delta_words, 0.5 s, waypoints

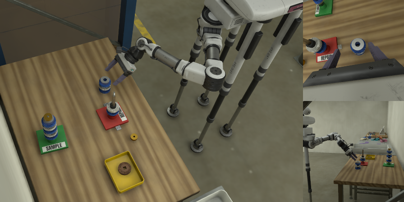R -10 1347 1097, -63 71 -33, -47 0 88, 85. Camera 1457, 11 81 58, 99 -14 0

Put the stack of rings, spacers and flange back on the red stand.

R left 7 down 1 away 11 tipaway 0
